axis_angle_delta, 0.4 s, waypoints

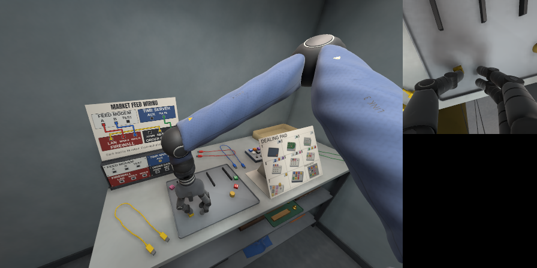R 502 76 44, 4 -15 -99, 25 -96 15, 26, tips 0 -25 177, 15 24 178, -15 24 178. Base. Camera 146 9 594, 88 11 -46, 12 -99 0

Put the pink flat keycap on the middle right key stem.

position: 1.9 1.5 1.1; rotation: -0.89 0.44 0.09 0.7; gripper: 2.8; thumb: 0.0 -0.1 -0.1; index: 0.0 0.0 0.0; middle: 0.0 -0.1 0.0
base: 0.0 0.0 0.0
